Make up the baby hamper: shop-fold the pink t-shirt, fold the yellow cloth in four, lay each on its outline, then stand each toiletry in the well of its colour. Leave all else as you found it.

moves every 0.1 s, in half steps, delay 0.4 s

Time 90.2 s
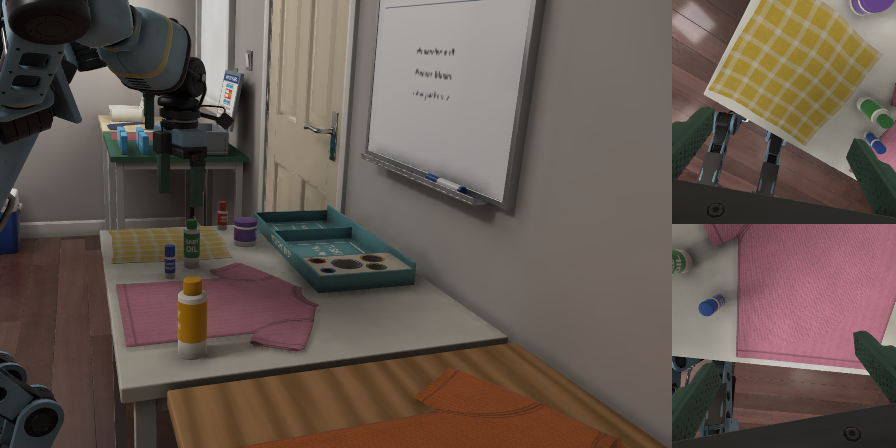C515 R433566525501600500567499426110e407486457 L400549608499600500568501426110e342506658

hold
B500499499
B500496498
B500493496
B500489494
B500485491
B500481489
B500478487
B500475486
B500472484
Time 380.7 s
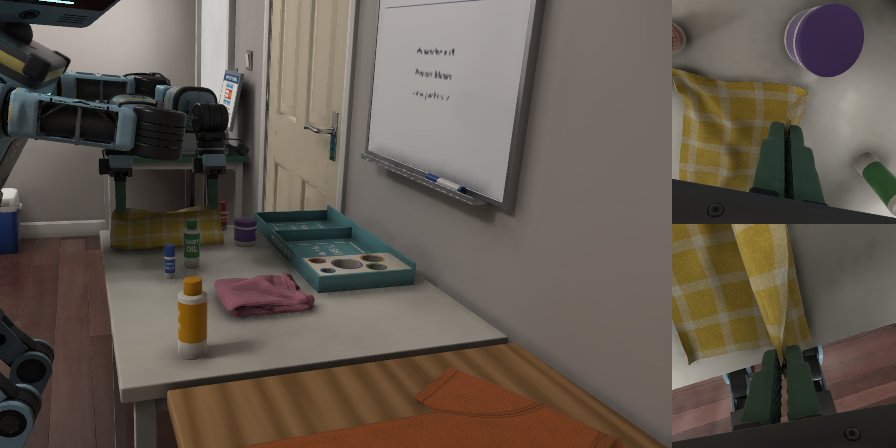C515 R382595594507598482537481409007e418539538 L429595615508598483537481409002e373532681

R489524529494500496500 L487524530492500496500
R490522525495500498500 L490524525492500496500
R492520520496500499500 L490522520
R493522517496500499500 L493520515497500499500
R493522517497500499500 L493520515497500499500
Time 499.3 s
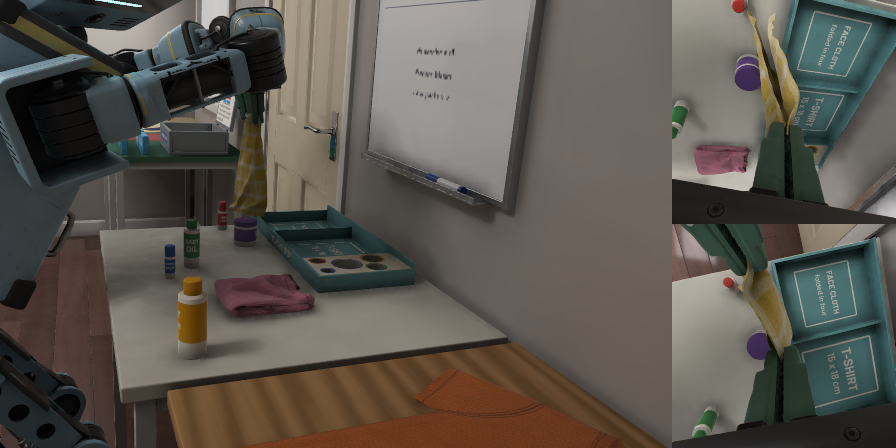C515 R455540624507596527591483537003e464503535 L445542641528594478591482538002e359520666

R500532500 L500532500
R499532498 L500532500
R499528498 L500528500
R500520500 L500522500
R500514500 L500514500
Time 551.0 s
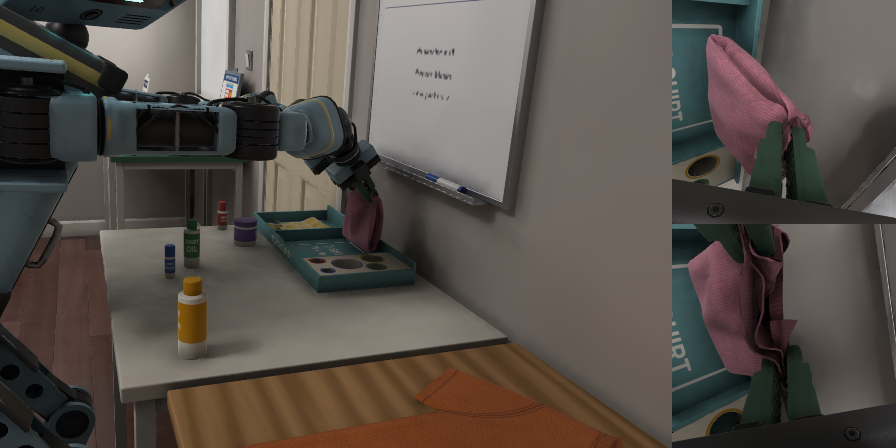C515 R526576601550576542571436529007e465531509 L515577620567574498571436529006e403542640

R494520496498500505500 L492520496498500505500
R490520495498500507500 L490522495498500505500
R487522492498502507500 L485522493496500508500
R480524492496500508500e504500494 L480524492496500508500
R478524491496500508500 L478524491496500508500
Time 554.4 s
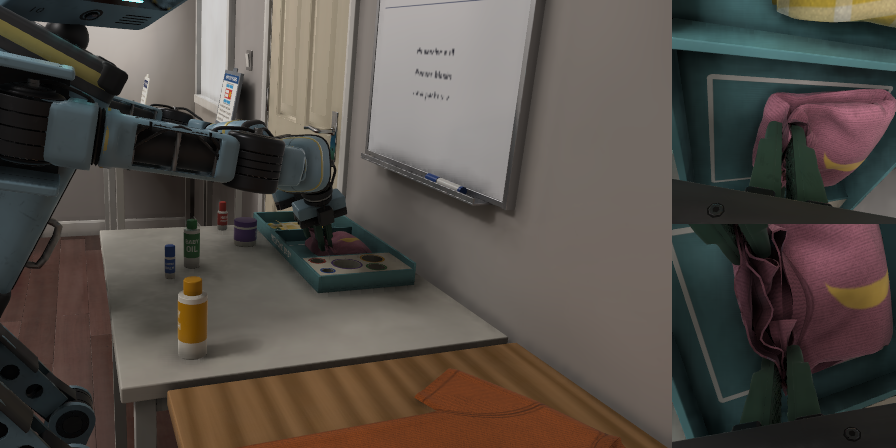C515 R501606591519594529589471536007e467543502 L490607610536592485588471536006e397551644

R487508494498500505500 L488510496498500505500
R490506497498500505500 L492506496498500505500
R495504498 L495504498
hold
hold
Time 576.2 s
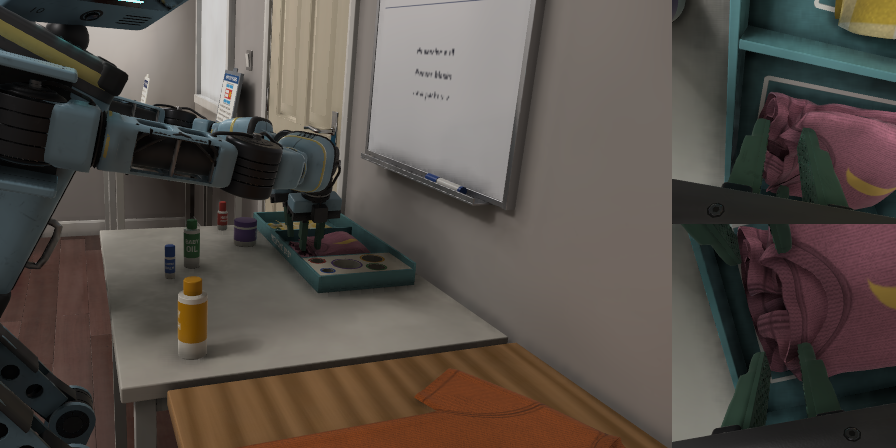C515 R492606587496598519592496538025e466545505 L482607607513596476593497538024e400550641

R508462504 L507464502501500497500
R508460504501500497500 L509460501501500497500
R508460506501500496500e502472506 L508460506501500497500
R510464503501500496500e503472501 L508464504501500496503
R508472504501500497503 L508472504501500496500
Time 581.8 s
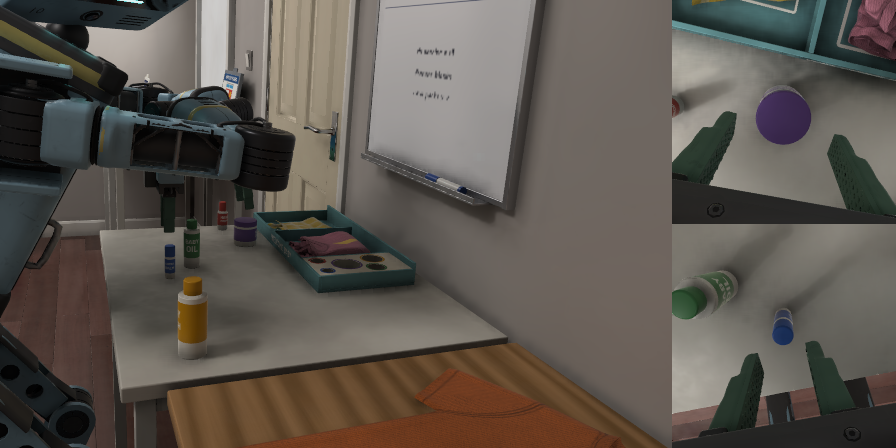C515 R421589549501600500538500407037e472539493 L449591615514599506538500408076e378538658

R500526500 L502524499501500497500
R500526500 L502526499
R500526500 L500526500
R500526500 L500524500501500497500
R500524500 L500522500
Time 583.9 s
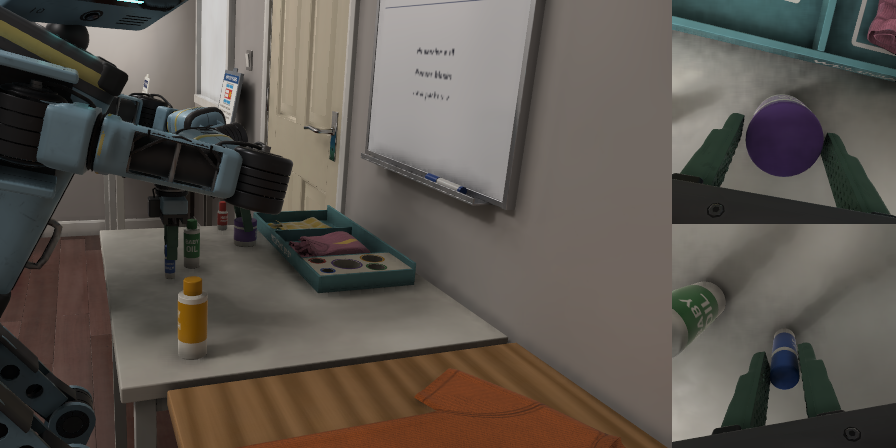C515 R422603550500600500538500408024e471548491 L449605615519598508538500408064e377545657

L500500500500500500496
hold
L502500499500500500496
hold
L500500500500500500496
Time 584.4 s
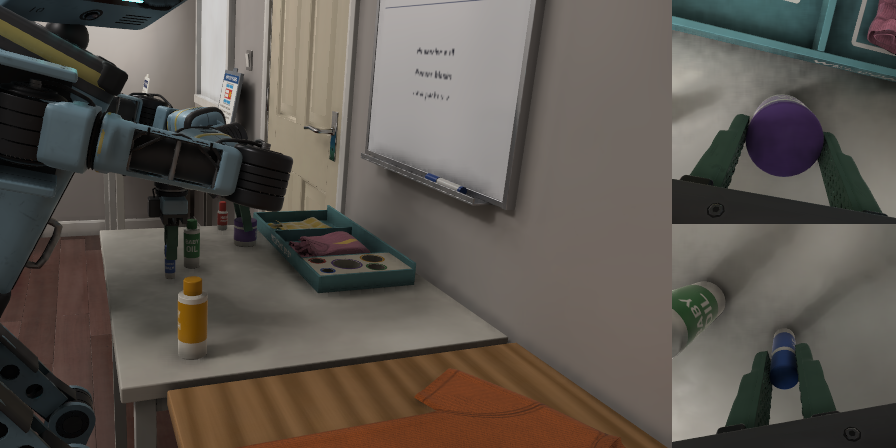C515 R422603550500600500538500408020e471547491 L449605615519598508538500408056e377544657

hold
L500500500500500500506
R500498500 L500498500
R500492500 L500494500
R501486497 L500488500
R501478497 L500480500
R503470497 L500474500
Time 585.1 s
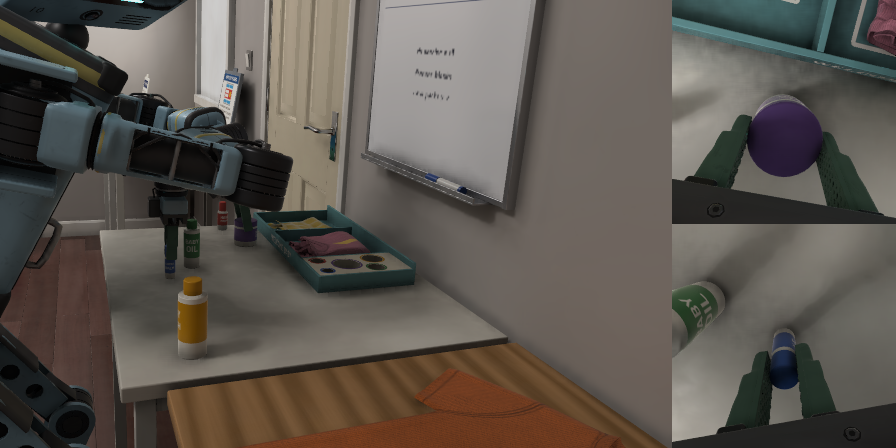C515 R422604550500600500538500408020e471547491 L449605615519598508538500408053e377545657

R504464494 L500470500
R504462494502500499500 L499470498
R504466494 L501470497
R506474492 L502472499
R512480487 L504476499
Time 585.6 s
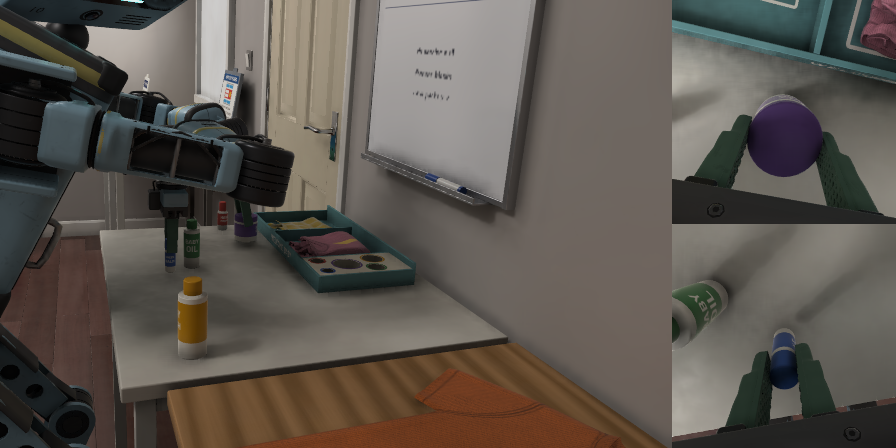C515 R422599549500600500538500407020e472545491 L449601615519598508538500408053e377543657

R519484481 L505478496
R528486471 L508478493
R538488463 L514478491
R545490459 L518478490
R548490456 L519480489
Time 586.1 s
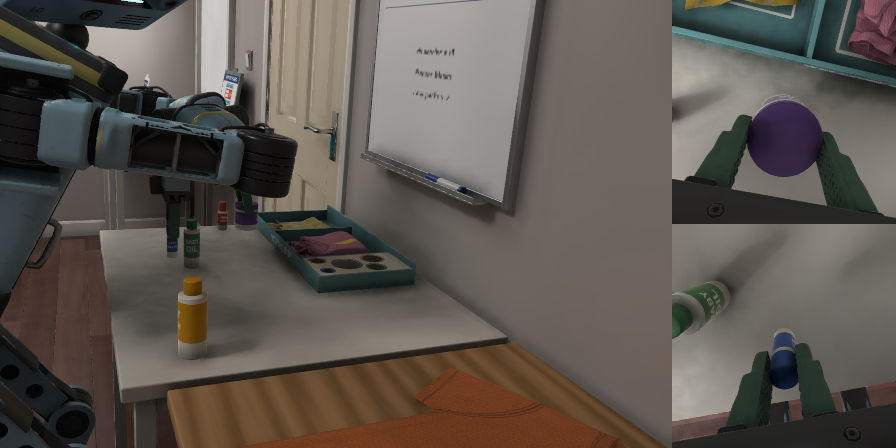C515 R424591547500600501538501407020e474540488 L450594614519598508538500408053e378540657

R552492454e509484427 L521482486499500498500
R552494454 L524486483
R551494457 L524490485
R548496460 L524494483
R545498465 L527496480e530492483
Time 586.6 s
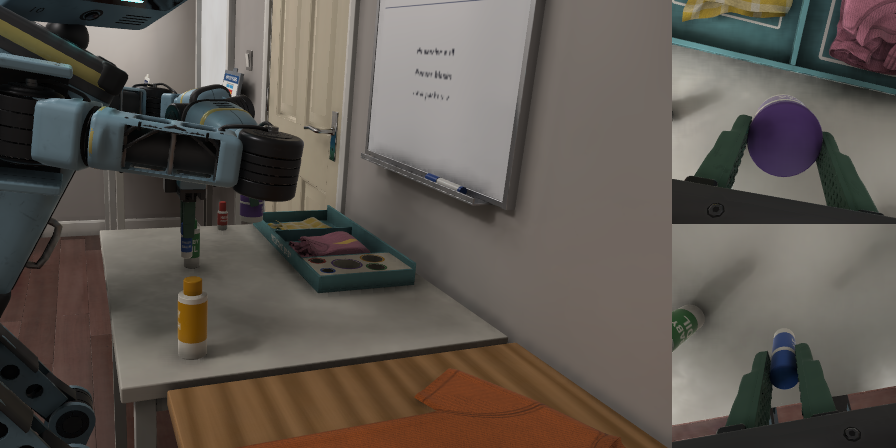C515 R433588539500600501538501407020e477538473 L453589612519598508538500408053e382538656

R544500468 L530498477
R545500470 L535498473
R546502469 L539500467
R549500470 L546500461
R551500470 L549502458
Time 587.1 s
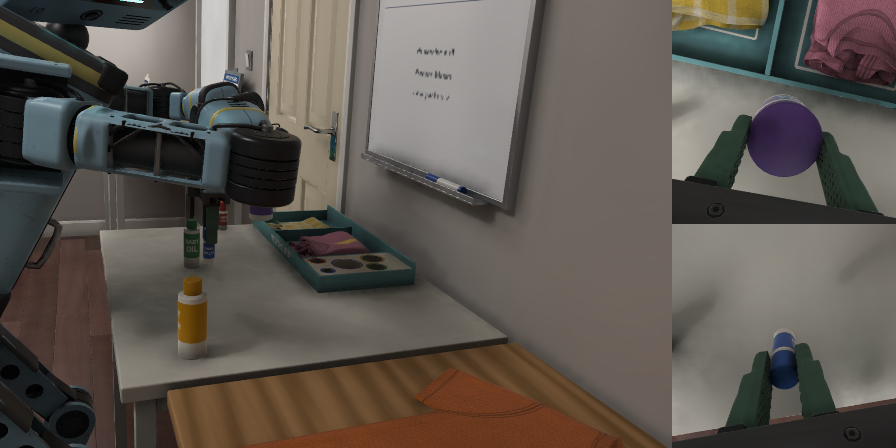C515 R447586526500600501538501408020e477536455 L460586608519598508538500408053e389537652

R551500470 L551500457
R549500470 L553500456
R549500470 L554500454
R547500471 L553500452
R544500474 L552500454
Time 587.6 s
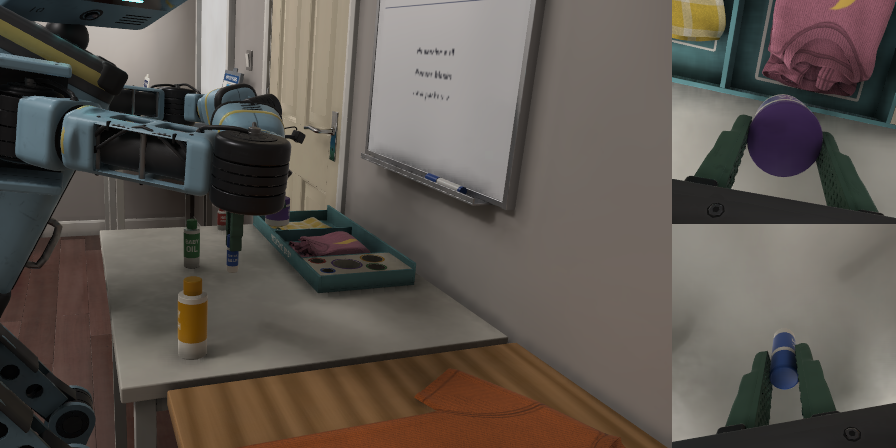C515 R460586518500600500538501407020e474536442 L471586598519598508538500408053e401537644

R541500477e492490477 L549500458
R538500481 L544500461
R534500482 L538500463
R528500484 L534500469
R521500488 L528500476
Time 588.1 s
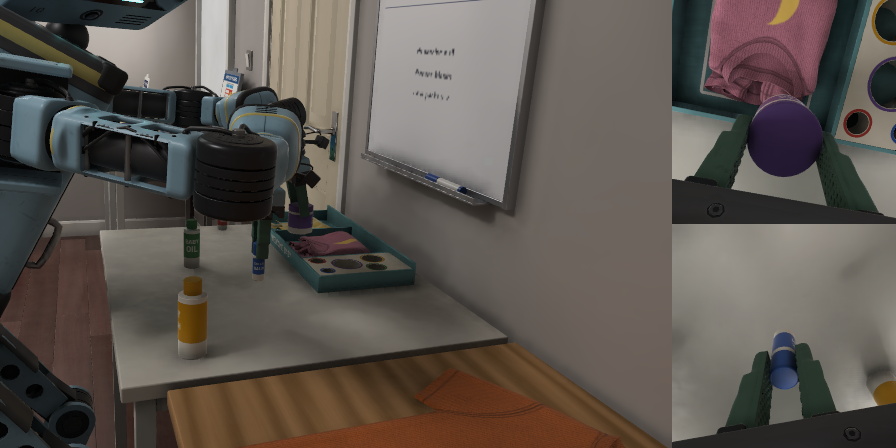C515 R472586510499600500538500407020e471535433 L484587587519598508538500408053e414537629

R514500493 L519500483
R509500495 L512500487
hold
hold
R500500500
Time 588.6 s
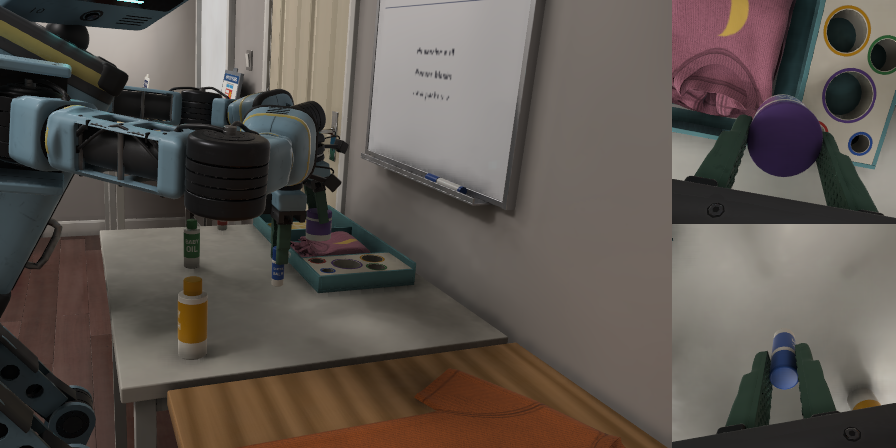C515 R481586505499600500538500407020e470534429 L495587577519598508538500408053e421536617

hold
L502498499
L507500495
L511500490
L521504482
L529504475
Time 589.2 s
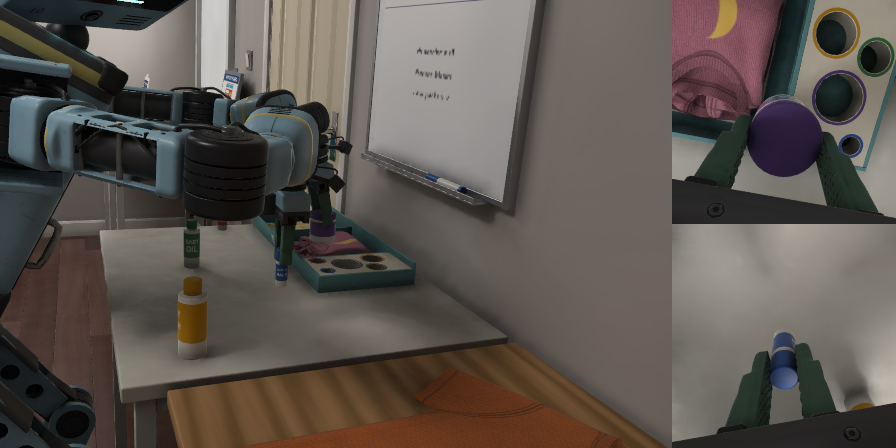C515 R483586504500600500538500407020e469534428 L497587575520598508538500408053e422536615

L533506472
L533506472500500500500
L529506475
L526508478
L520510485
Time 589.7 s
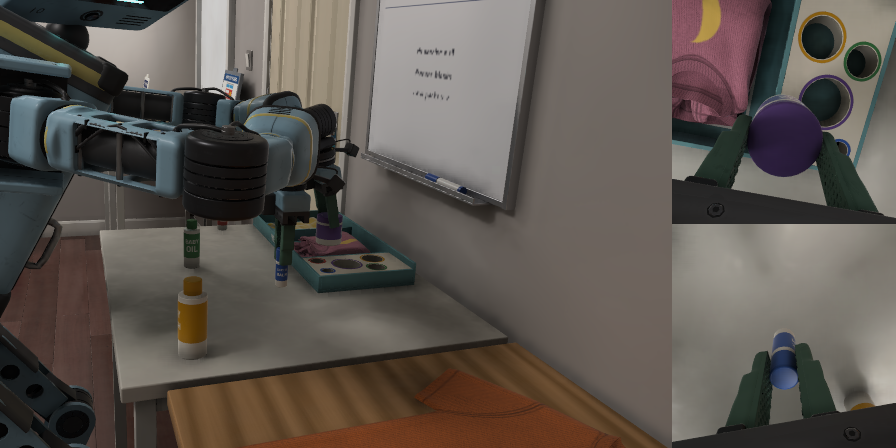C515 R483586504500600500538500407020e469534429 L501588572519598508538500408053e425536608

L515514488
L512516492
L510516492
L508514493
L504510494
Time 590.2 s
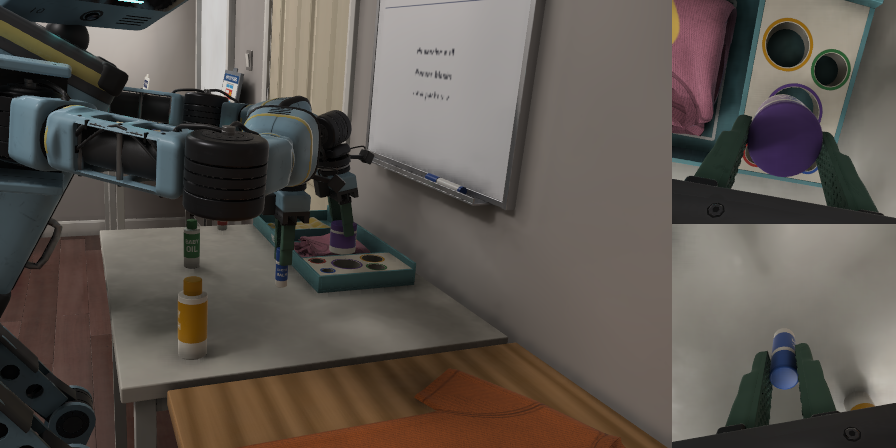C515 R483586504500600500538500407020e469534429 L508590566519598508538500408053e428535595

hold
L500500500
hold
hold
L500502500
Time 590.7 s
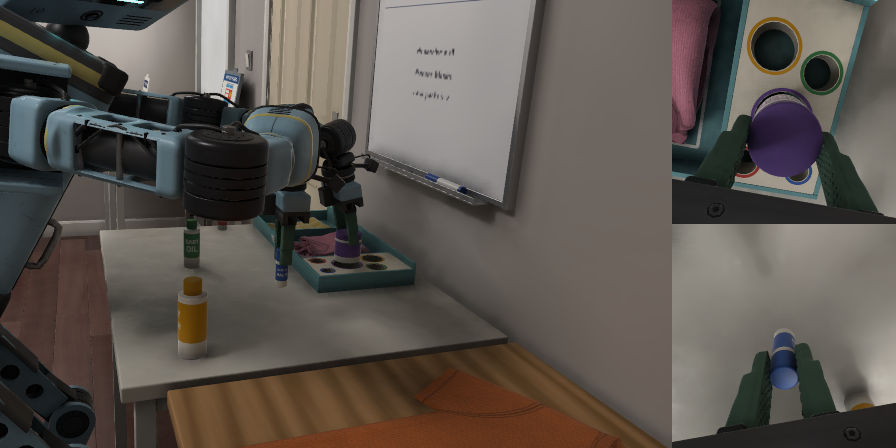C515 R483586504500600500538500407020e469534428 L511594563519598508538500408053e429537589

L502506499501500502500
L502508499
L501508497
L500508500
L500508500
L500506500
L500506500
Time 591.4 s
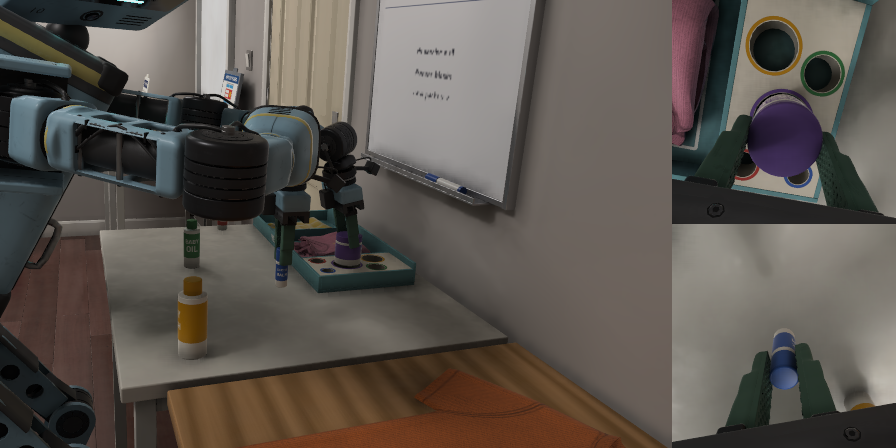C515 R483586504500600500538500407020e469534428 L511595563519598508538500408053e429537587

L500508500
L500508500
L500508500
L500508500
L500508500
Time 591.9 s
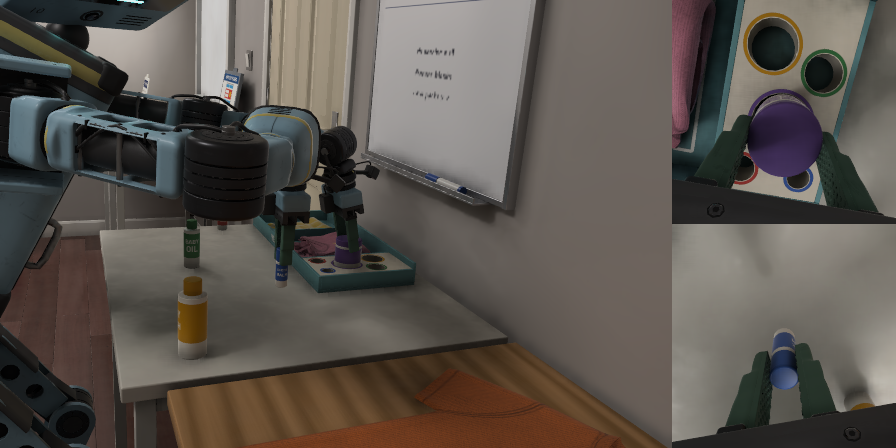C515 R483586504500600500538500407020e469534428 L511597563519598508538500408053e429538587

L500506500
L500506500
L500506500
L500506500
L500508500
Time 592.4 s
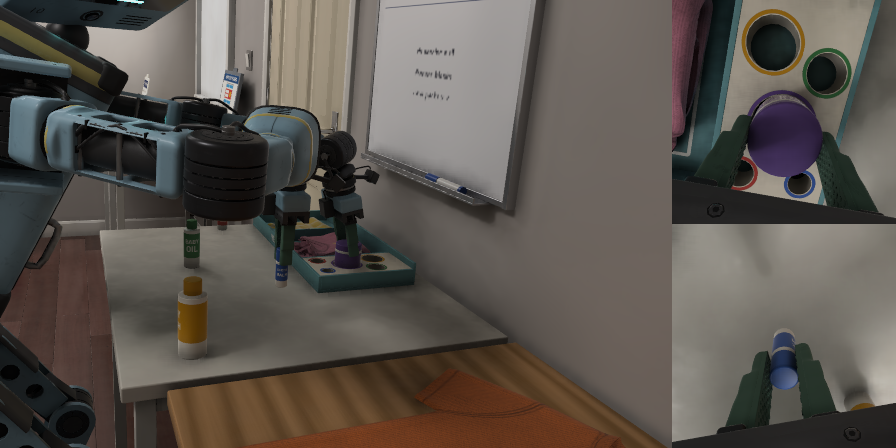C515 R483586504500600500538500407020e469534428 L511600563519598508538500408053e429540586

L500508500
L500508500
L500506500
L499508498
L499508498
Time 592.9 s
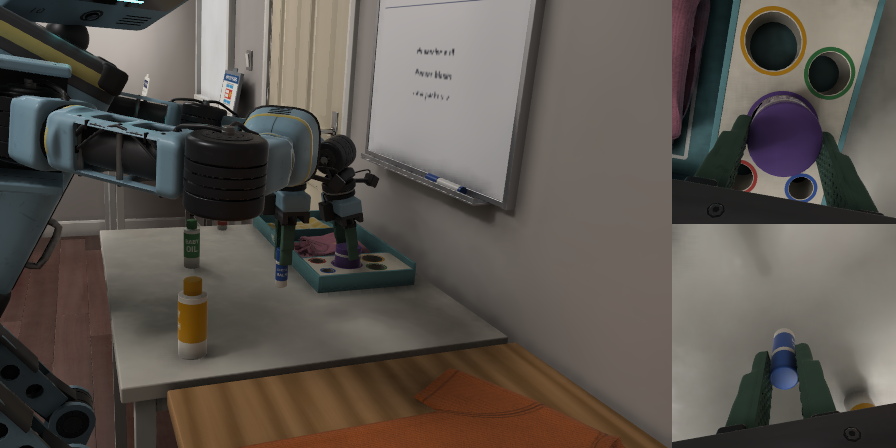C515 R483586504500600500538500407020e469534428 L511602563519598508538500408053e429541586

L500500500
hold
hold
hold
hold
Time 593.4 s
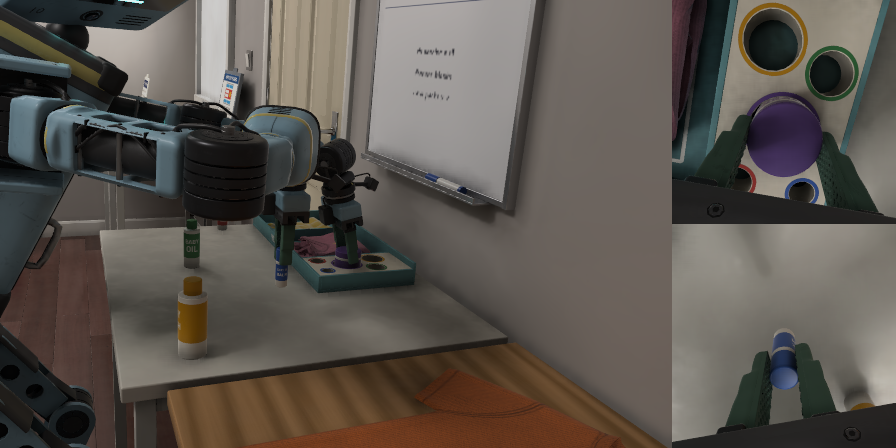C515 R482586504500600500538500407020e469534429 L511603563519598508538500408053e429541585

hold
L500500500500500500519
hold
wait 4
L500492500
L497482499
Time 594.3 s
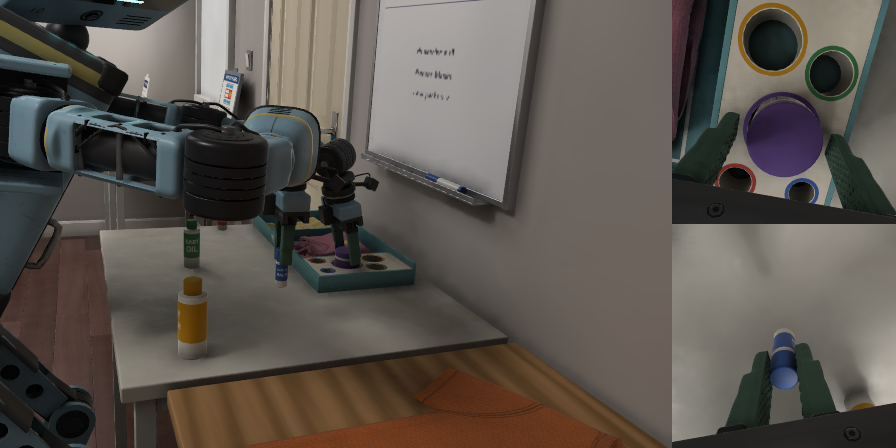C515 R483586504500600500538500407020e469534428 L511603563519598508538500408072e429541585

L497468499
L497462499
L497460499
L494464500
R501500502 L489468504
L481472513498500501497
R501500504 L471476525
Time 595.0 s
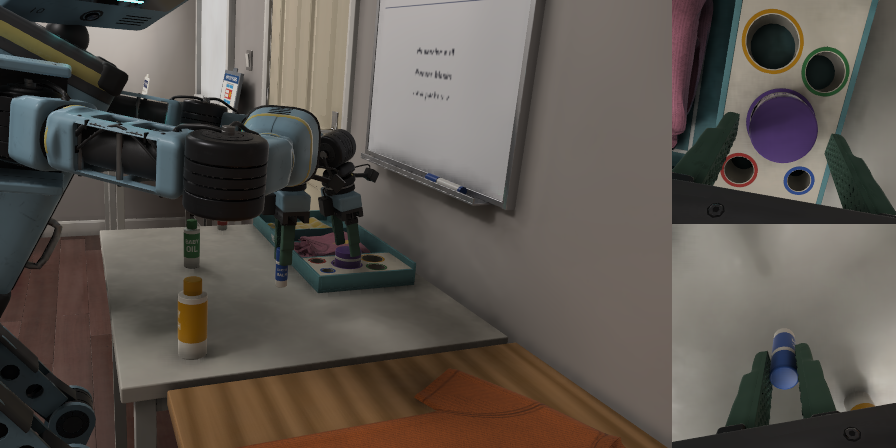C515 R483586504500600500538500407020e469534428 L511598563519598508538500407072e429538587

R503500508 L459476535
R503500509 L451480542
R503500509 L448482546499500503496
R503500509 L449486547
R506500511 L449490547499500503497
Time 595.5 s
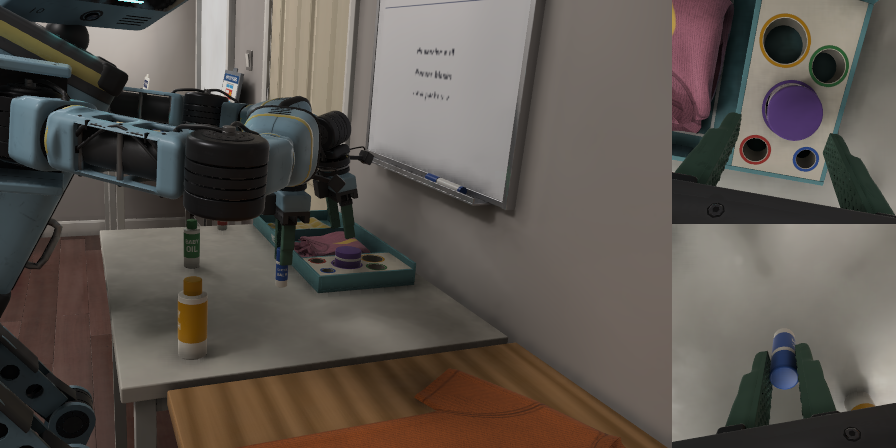C515 R483586505500600500538500407020e470534429 L507589566519598508538500408069e428535598

R507500514 L448494546
R508500518 L449498547
R510500524 L449498549499500504500
R512500530 L446498553499500504495
R514500535 L444498553
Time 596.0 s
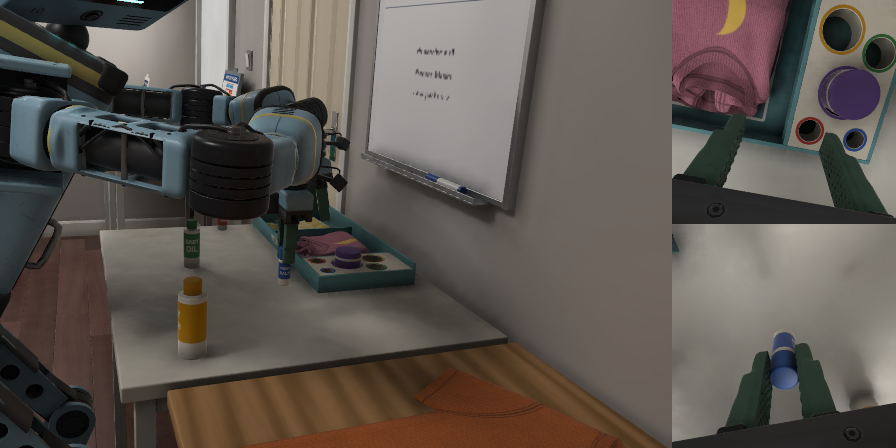C515 R484586507500600500538500407020e471534431 L493585578518598507538499408062e420534619

R516500539 L441500556
R519500542 L440498559499500503500
R520500544 L441498561499500504495
R520502546 L443500560
R521502548 L442500558499500503500
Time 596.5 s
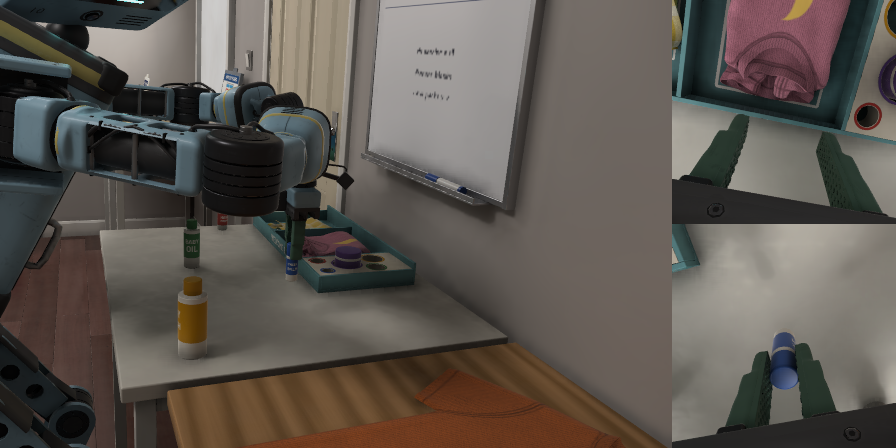C515 R486586513499600500538500407020e473535439 L481584590516598507538500408057e409535636

R521502548 L442500558
R521500548 L442500558499500503496
R520500546e505496551 L444500558
R518502545e504492547 L447498554499500503497
R517502543 L450498551
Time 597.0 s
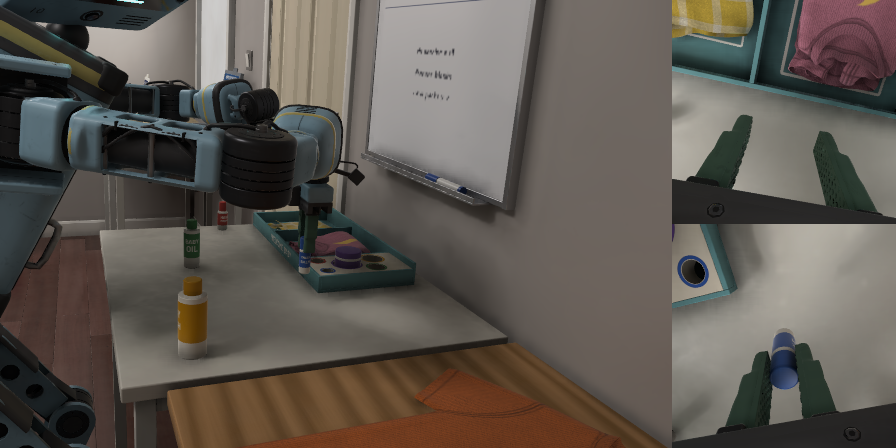C515 R492587526499600500538500407020e477535451 L463584607514599506538500408052e393535650

R518502538 L454500550499500504497
R516502533 L457500547
R512502528 L459502542
R510504524 L461504539
R510506522 L463506538
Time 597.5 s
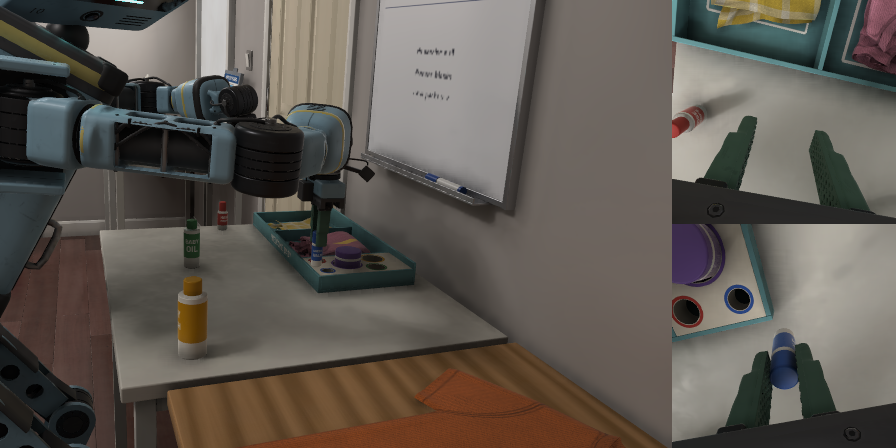C515 R497587538499600500538500407020e478535464 L449584623513599505538499408045e375535659

R508510523 L464510538499500503500
R509512520 L466514537
R508512518 L469516534
R507512514 L474516528
R504510511 L480512522501500502500
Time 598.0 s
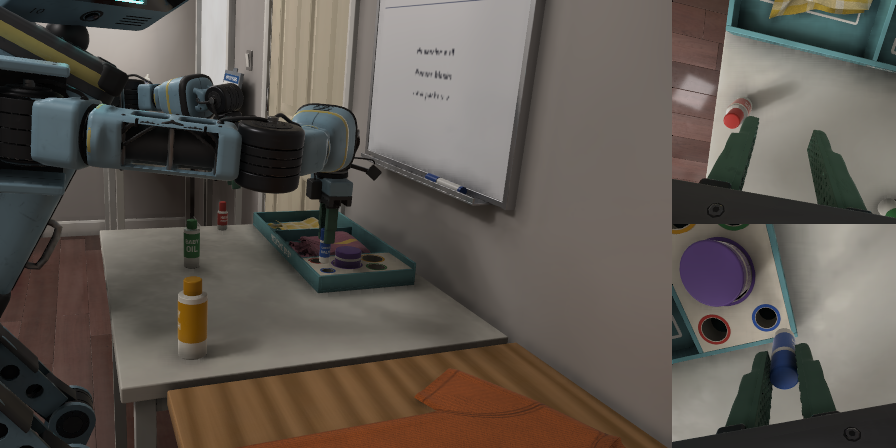C515 R501588545500600500538500407020e477535473 L439584633512599504538500407042e361535663

R505506507 L488508515
L494504506
R501502502
L500500500
hold
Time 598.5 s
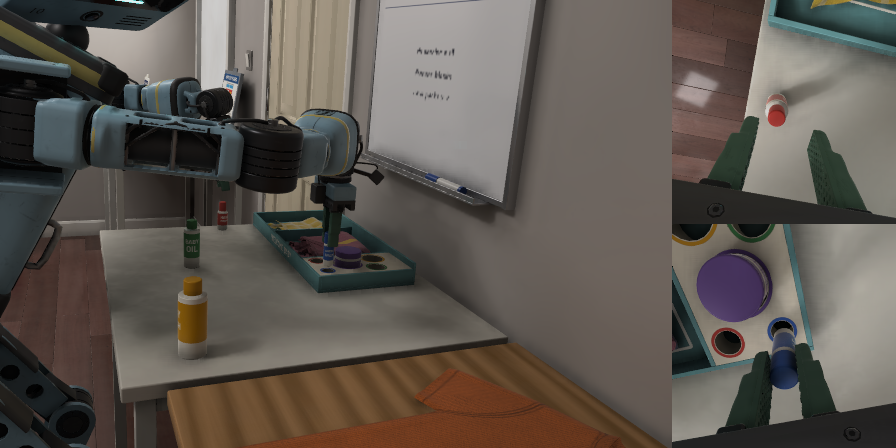C515 R503591550500600500538500407020e477536478 L430588642510599504538500408042e351535664

hold
R500502500
R497506499
R497508499
R497508499
R499508498
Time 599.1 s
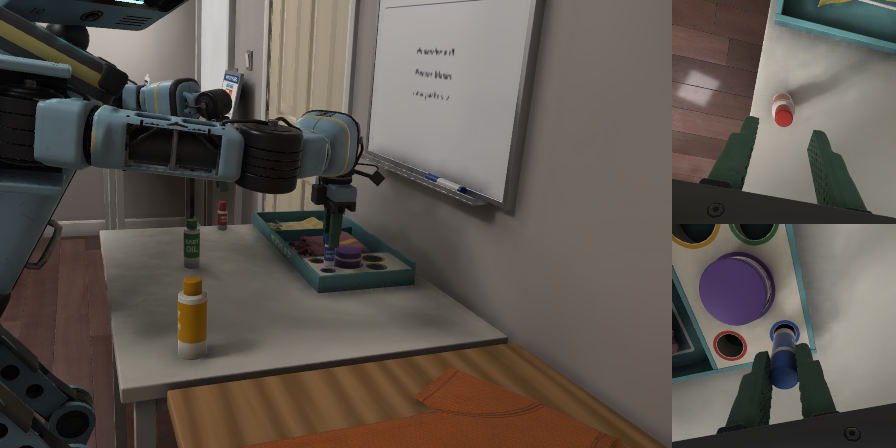C515 R503591551500600500538500407020e476537479 L429589643510599504538500408042e350535664

R500508500
R500508500
R500508500
R500506500
R500506500
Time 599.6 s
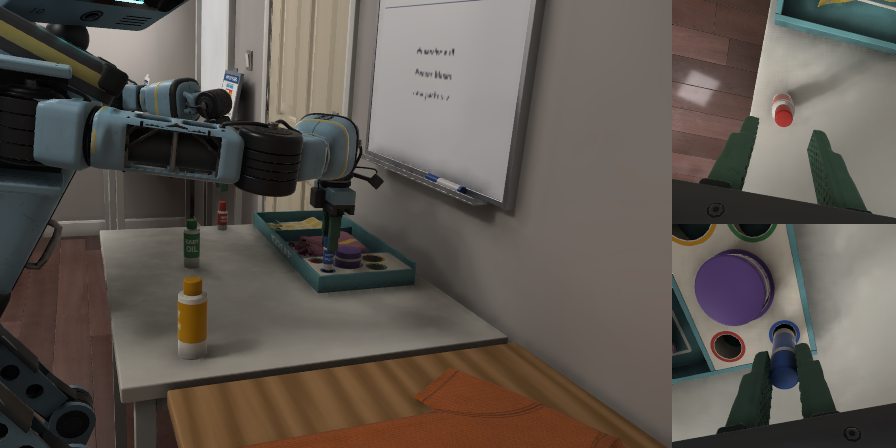C515 R503593551500600500538500407020e476538478 L429588643510599504538500408042e350535664

R500508500
R500508500
R500508500
R500508500
R500508500
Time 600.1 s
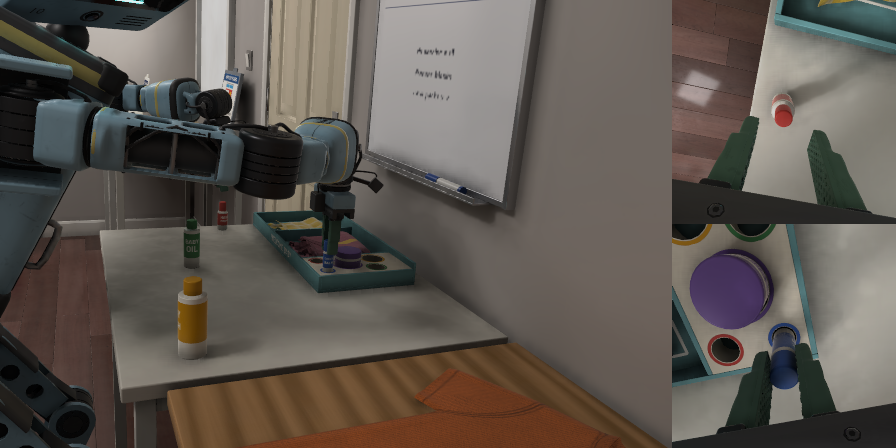C515 R503595551500600500538500407020e476539478 L429588643510599504538500408042e350535664

R500508500
R500508500
R500508500
R500508500
R500508500
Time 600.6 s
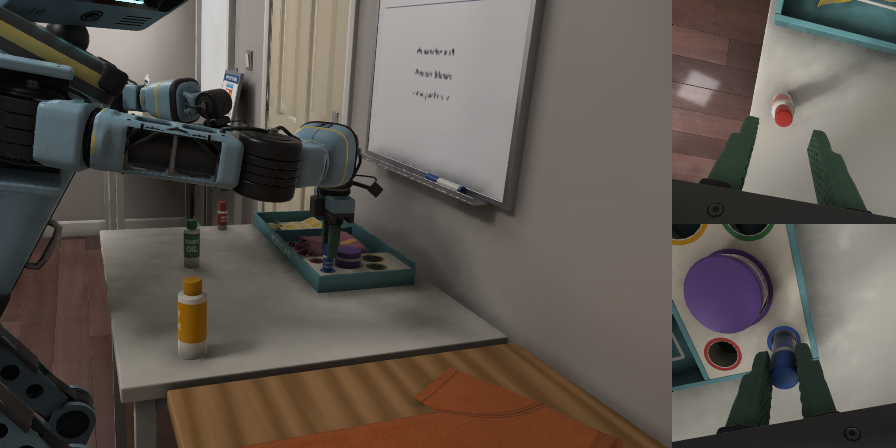C515 R503597551500600500538500407020e476540478 L429588643510599504538500408042e350535664

R500508500
R500508500
R500508500
R500508500
R500508500
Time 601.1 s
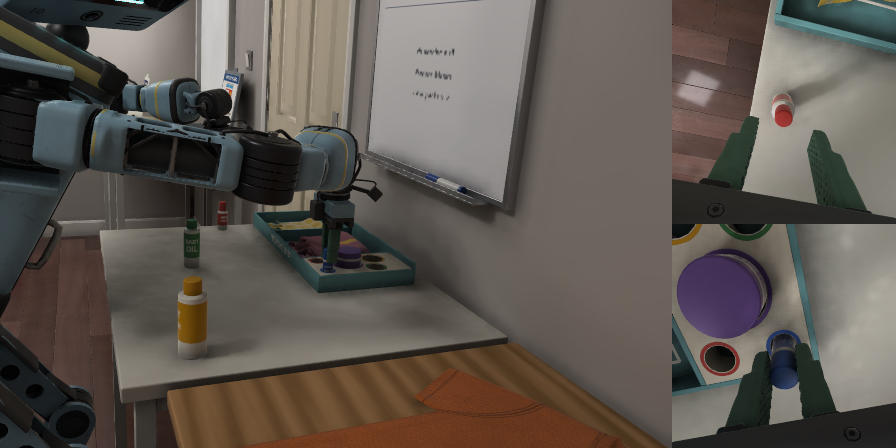C515 R503600551500600500538500407020e476541479 L429588643510599504538500408042e350535664

R500508500
R500500500
hold
hold
hold
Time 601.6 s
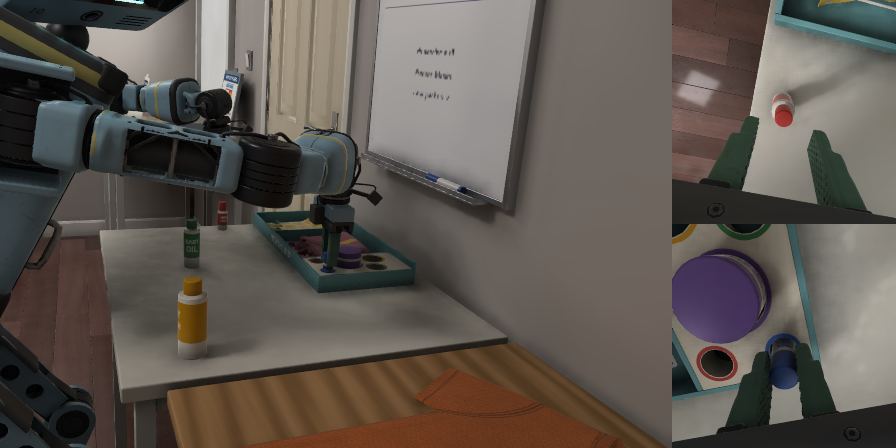C515 R503601551500600500538500407020e476542479 L429588643510599504538500408042e350535664

hold
hold
R500500500500500500517
hold
hold
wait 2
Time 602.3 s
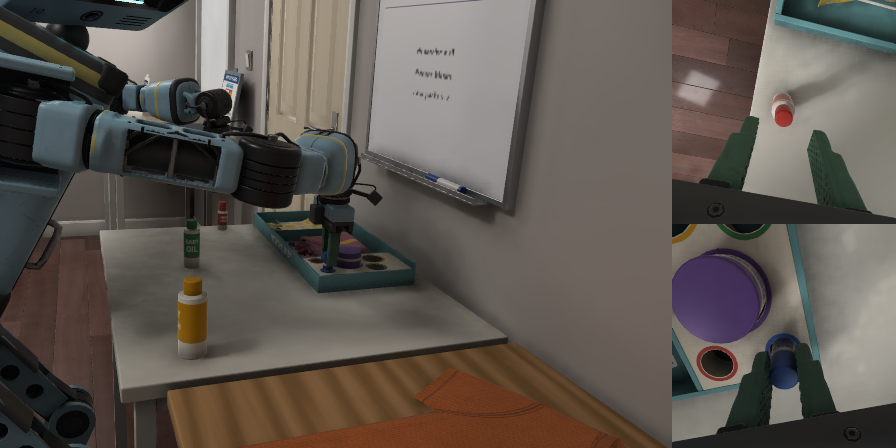C515 R503601551500600500538500408023e476542479 L429588643510599504538500408042e350535664

hold
R500492500
R500484500
R500472500
R500464500
R500460500
R498462501
R490462501501498497500
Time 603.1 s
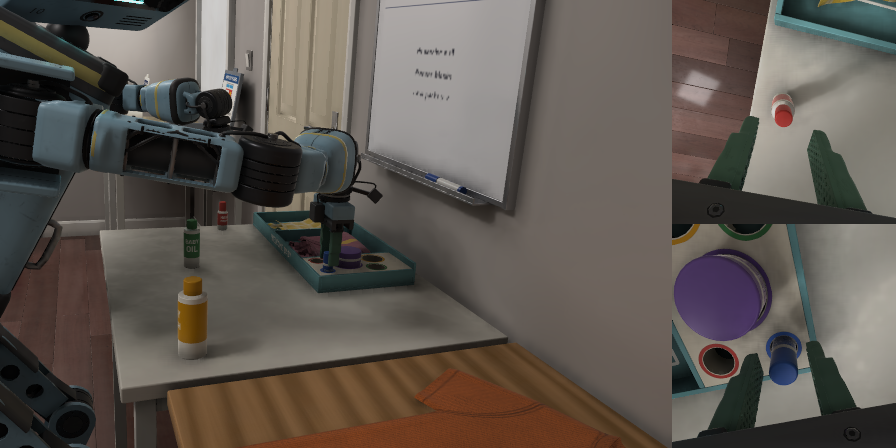C515 R503600551500600500538500408037e476541479 L429588643510599504538500408042e350535664

R478462503
R460464506501500497500
R446466508501502497500
R437470509501500497500e502482495
R436476512501500497500
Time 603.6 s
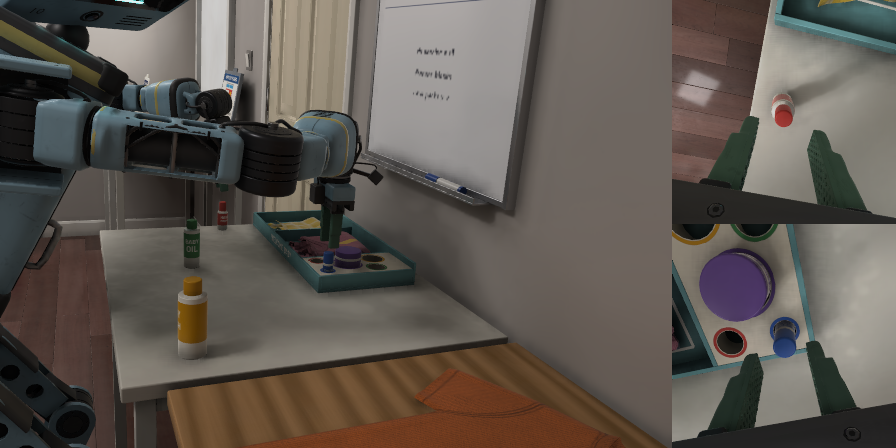C515 R502590551501600500538500408037e477537478 L430589643510599504538500408042e350535664

R434484512501500497500 L500500500
R435488514501500497500
R434492517501500497500 L500502500
R430492518501500496500 L500504500
R426494519501500496500 L500506500
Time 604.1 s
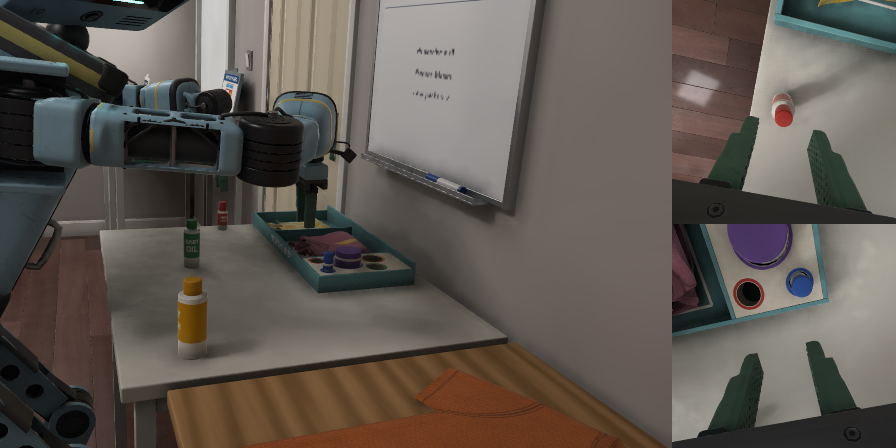C515 R488581553504600502538500408037e477533476 L429589643510599504538500408042e350535664

R424494520501500497500 L500508500
R425494522501500497500e493492534 L500508500
R425494522502500495500e490488539 L500508500
R427494521 L500508500
R431496520501500497500 L500510500
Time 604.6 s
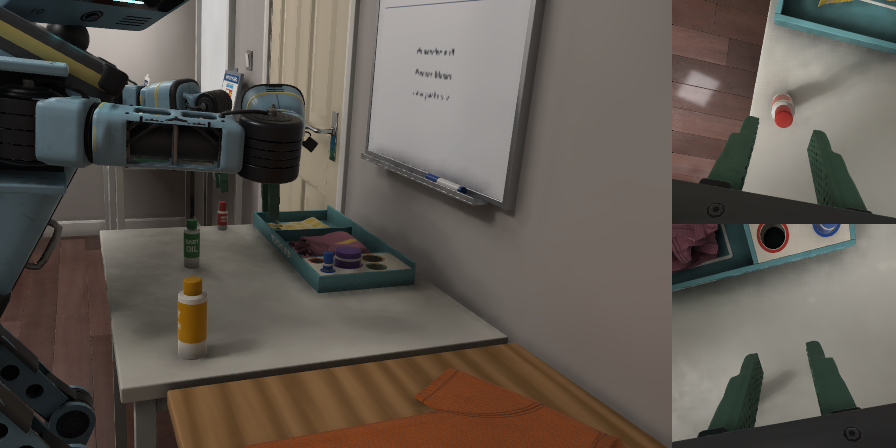C515 R469579558508600503538500408037e476533480 L430589643510599504538500408042e350535664

R436498518501500497500 L500512500
R440498517502500495500 L500510500
R448498514 L500510500
R457498511501500497500 L500510500
R463502509501500497500 L503514501
